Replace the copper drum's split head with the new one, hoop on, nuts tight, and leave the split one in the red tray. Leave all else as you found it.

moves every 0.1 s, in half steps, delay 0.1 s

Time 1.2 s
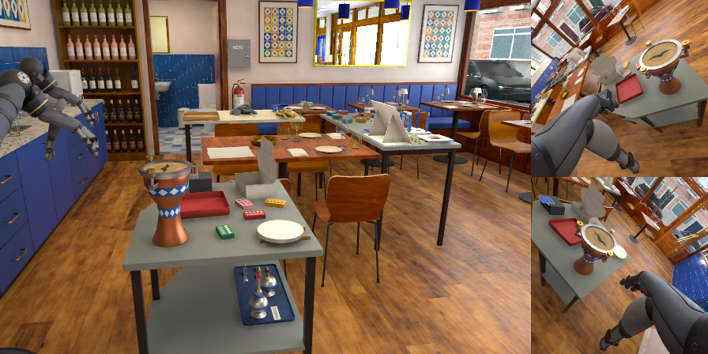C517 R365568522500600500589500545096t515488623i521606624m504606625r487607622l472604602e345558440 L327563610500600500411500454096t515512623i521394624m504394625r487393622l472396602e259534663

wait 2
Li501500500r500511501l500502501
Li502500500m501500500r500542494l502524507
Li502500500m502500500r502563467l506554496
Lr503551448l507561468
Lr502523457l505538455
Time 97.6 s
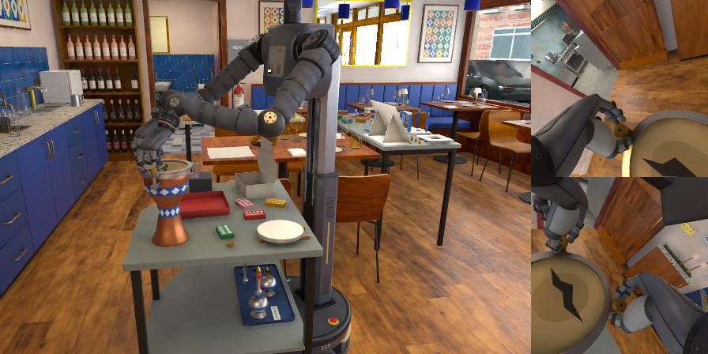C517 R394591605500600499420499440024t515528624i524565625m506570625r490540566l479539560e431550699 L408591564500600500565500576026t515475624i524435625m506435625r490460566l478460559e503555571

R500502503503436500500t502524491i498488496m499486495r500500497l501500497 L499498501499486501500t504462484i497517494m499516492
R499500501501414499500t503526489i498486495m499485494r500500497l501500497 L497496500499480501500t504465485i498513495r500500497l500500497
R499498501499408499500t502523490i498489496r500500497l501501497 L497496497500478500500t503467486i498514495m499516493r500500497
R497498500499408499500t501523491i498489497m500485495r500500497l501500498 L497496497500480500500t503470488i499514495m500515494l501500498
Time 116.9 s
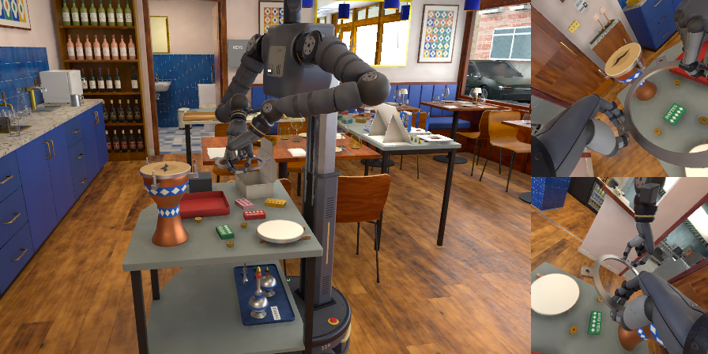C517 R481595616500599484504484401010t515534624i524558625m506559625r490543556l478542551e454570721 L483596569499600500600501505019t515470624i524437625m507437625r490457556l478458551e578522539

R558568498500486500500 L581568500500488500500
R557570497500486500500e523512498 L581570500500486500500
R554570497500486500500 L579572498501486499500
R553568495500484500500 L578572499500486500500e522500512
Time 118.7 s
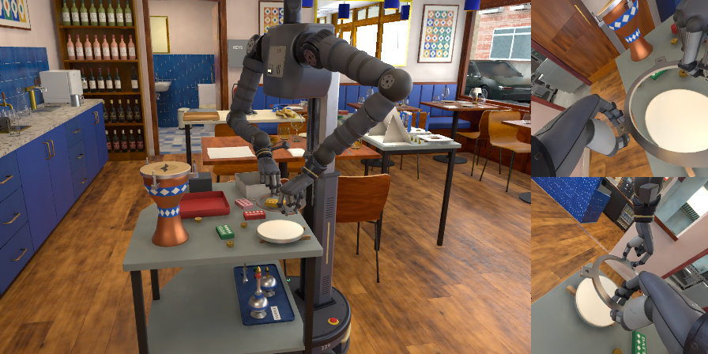C517 R508628614504599485529484406010t515534624i524558625m506559625r490543556l478542551e466575716 L521629569499600500596501529019t515471624i523437625m506436625r490457556l478458551e593523548

L499500499
hold
L500502500t500487496i499507498m500506498
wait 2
R500516503 L500514500
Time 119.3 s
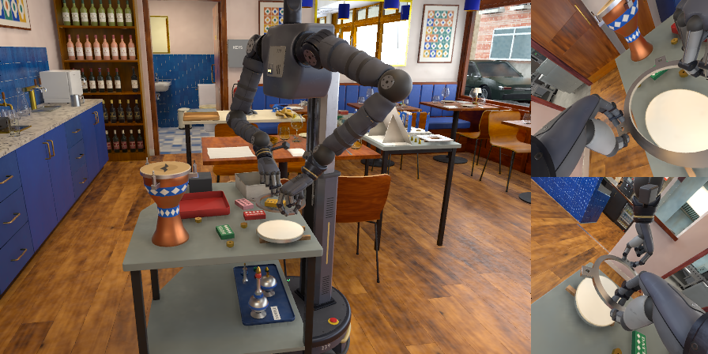C517 R508628614504599485529485406010t515534624i524558625m506559625r490543556l478542551e466575716 L521629569499600500596501529019t515471624i523436625m506436625r490457556l478458551e593523548

R500536503 L501534501
R501562504 L501560501
R503580503497500500500 L501578501t501484495i499509497m500507497
R501584504 L501580501497500500500t501482494i499510497m500508496
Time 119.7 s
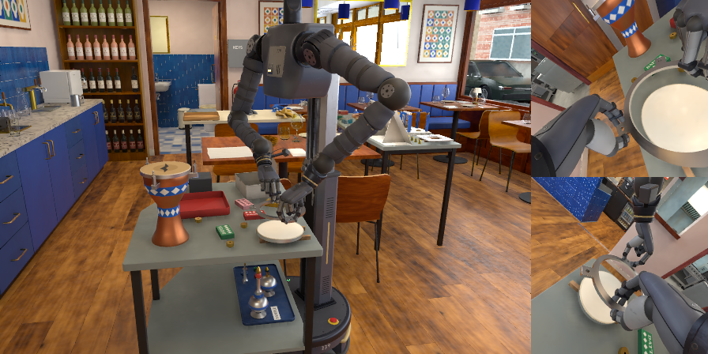C517 R508640614504599484529484406010t515534624i524558625m506559625r490543556l478542551e468576716 L521641570499600500596501529019t515471624i523437625m506436625r490457556l478458551e595533554

R501574504 L501570501t501479493i499511496m500509496
R500554503 L500550500m499509496
R500536503 L500534500
R501524501 L500524500t502478492m499510496e492518510
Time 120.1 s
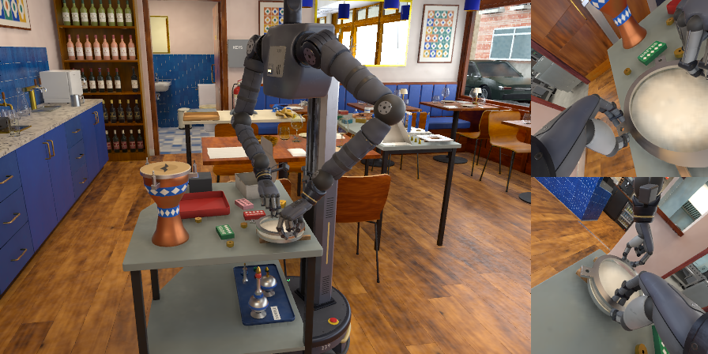C517 R508652615504599484529483406010t515534624i524558625m506559625r490543556l478542551e472577713 L522653570499600499596501529019t515470624i524437625m506437625r490457556l478458551e595543562

R501520501t500509497i499494498m499495498 L500518500t501486496i499507498m500506498
Rt500503499i500498499m500498499 L500510500t500495499i500502499m500502499
R500502500t500499500i500501500m500501500 L499502499t500501500i500499500m500499500
R500500500t500498500i500503500m500502500 L500498500t500502500i500498500m500498500
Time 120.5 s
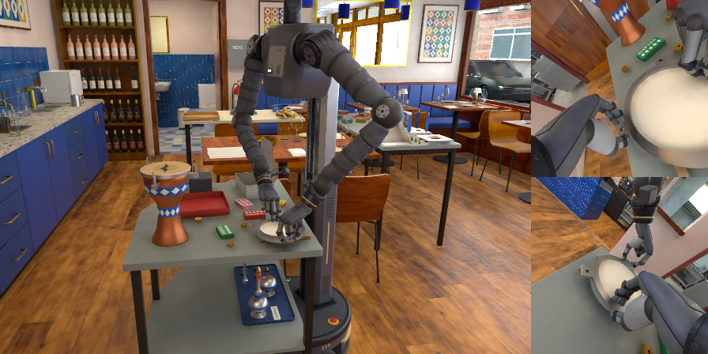C517 R508655615504599484529483406012t515532624i524559625m506559625r490543556l478542551e472578712 L522655570499600499596501529021t515471624i524436625m506436625r490457556l478458551e594545563

R500496500t500497500i500504500m500504500 L500496500t500503500i500497500m500497500
R500488500t500496500i500504500m500504500 L500488500t500504500i500496500m500496500
R500478500t500494500i500507500m500507500r500498503l501498502 L500478500t500506500i500494500m500494500r500500503l501502502
R499466501t500496500r500499503l500499503 L501466501r500501504l500501503
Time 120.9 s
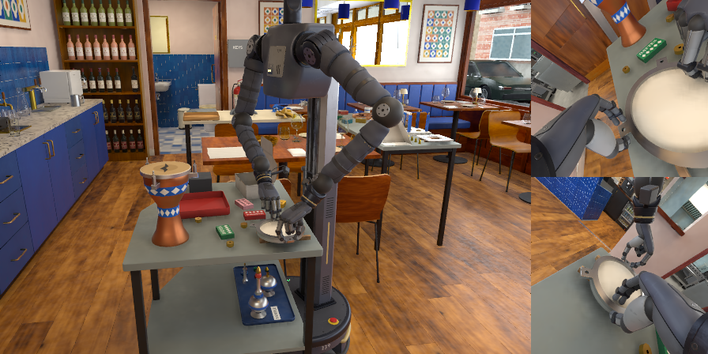C517 R508652615504599484529483406021t515528624i524564625m506564625r490543557l478541551e472577713 L522653570499600499596501529030t515476624i524431625m506431625r490457557l478459551e594543561

R499458501r500498507l501498506 L500458503r500502507l501502506
R500464500r500500504l500499504 L499464501r500501504
R500474500r500500504 L500474500r500499503l500500502
Rr500500502l500500502 L500486500r500500502l500500502
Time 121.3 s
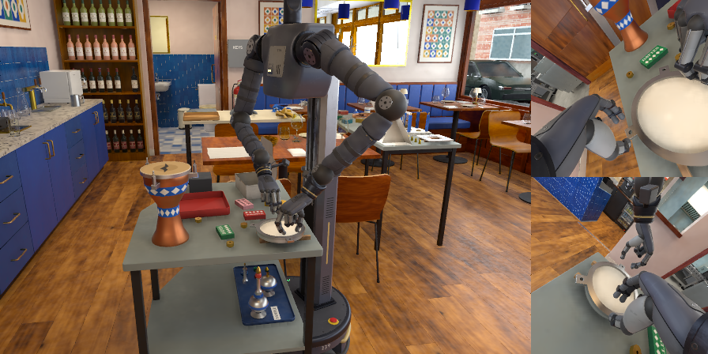C517 R508645615504599484529483406027t515526624i524568625m506568625r490541563l478539557e470577716 L522645570499600499596501529036t515479624i524428625m506428625r490459563l479461557e595537557

Rr500500502 Lr500500502
Rr500500502
R501498499l501500501 Lr500501501l501500501
Rr500499501 Li500499500r500501501
Rl501500501 Lt500503501i499494501m500504498
Lt500513502i497484502m499517487l500500501
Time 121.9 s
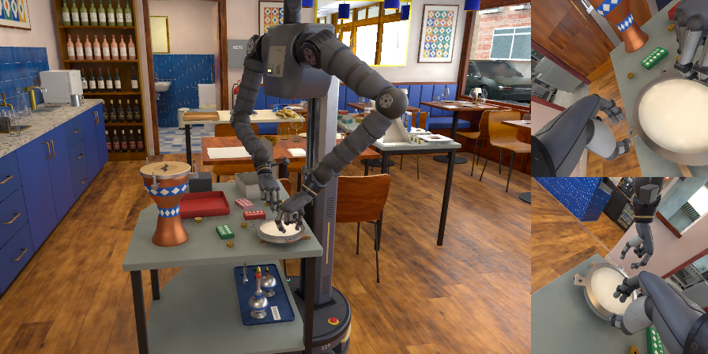C517 R508644615504599484529483406027t515526624i524568625m506568625r490541566l479539559e470577716 L522645570499600499596501529036t515479624i524428625m506428625r490459565l479461559e595537557

Lt500525501i495474501m499526469
Lt500528498i494474497m500523461r500500501
Lt500520497i494483496m501511468
Lm501503483
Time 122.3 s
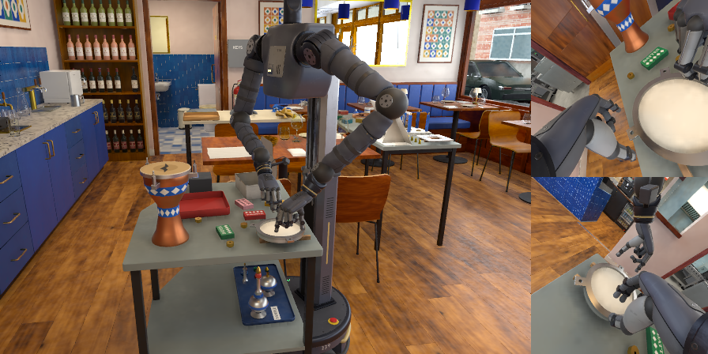C517 R508644615504599484529483406027t515526624i524568625m506568625r490540566l479539559e470577716 L522645570499600499596501529063t515506625i518400626m506456588r490460566l478461560e595537557

Lm500501493
Lm500499495
hold
Rt500496501i499506502m500497498 Lm500499498
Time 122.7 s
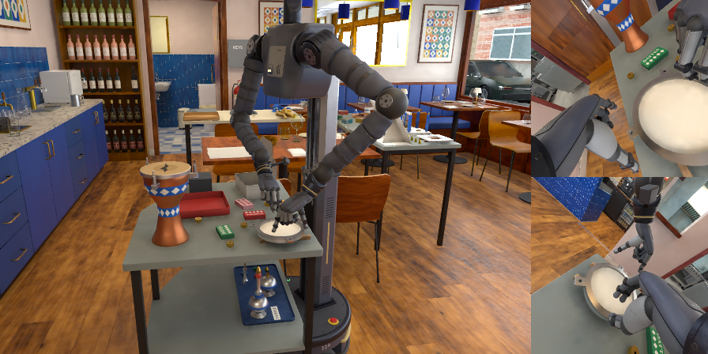C517 R508644615504599484529483406027t515526624i524568625m506568625r490540566l479539559e470577716 L522645570499600499596501529071t515512623i515394624m506457575r490460566l478461560e595537557

Rt499485502i497518502m499484486
Rt500472501i495529500m499476467
Rt500468498i493530497m500482462
Rt501477496i494520496m501493467
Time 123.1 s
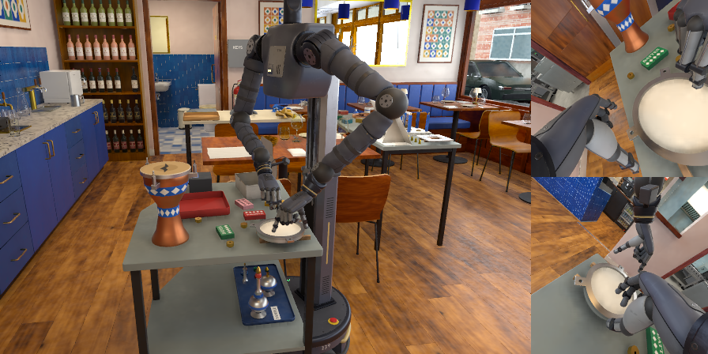C517 R508644615504599484529483406049t515505626i520592627m505546600r490540566l479539559e470577716 L522645570499600499596501529072t515512623i515394624m506456574r490460566l478461560e595537557

Rt500488497m501498484
Rm500498493
Rm500500496
hold
